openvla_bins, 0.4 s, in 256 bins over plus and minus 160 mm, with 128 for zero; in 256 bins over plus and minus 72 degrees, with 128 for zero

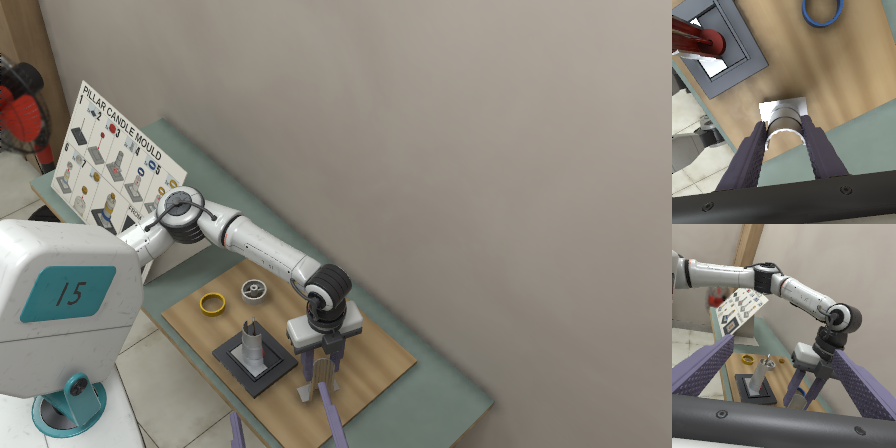R -84 277 1047, -26 -65 71, 95 -32 5, 128. L -29 279 1339, -6 67 74, 92 -25 31, 45. Camera 1291, 6 -67 -74

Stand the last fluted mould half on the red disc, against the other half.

128 128 128 128 128 128 255 119 83 144 125 159 162 78
